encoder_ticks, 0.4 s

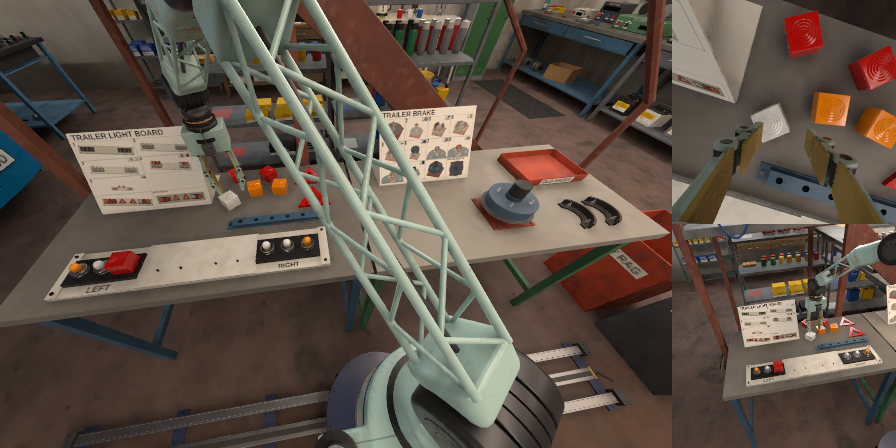R joints -34 47 81 1 52 24, 776 505 99, -1 1 -100, 17 -99 -1, 69. Torso joints 111. Base. Camera 56 199 675, 63 -10 -77, -15 -99 0
1663,2579,2974,2059,2640,2316,69,111,0,0,2048

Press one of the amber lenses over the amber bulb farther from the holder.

1720,2597,2952,2046,2643,2251,69,111,0,0,2048
